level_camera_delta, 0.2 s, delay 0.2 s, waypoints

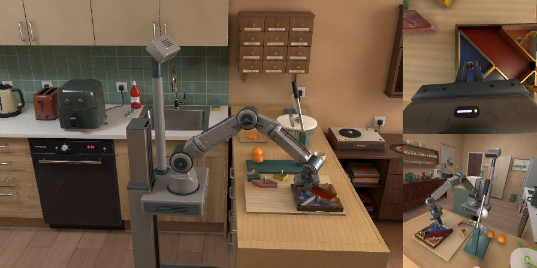R 486 1046 1686, -1 89 46, 100 -1 3, 13. Base. Camera 1108, 0 40 92, 100 1 0

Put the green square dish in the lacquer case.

R500500500500500500522 B500500500
